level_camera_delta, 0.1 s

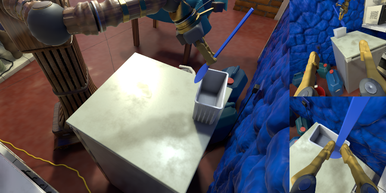R 181 384 453, 58 79 -20, -11 -17 -98, 15. L -174 390 1001, 60 7 -80, -79 -14 -60, 100. Camera 623, -3 78 63, 100 4 0

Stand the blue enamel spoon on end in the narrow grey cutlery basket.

R521494496505512481497 L500500500500500500500
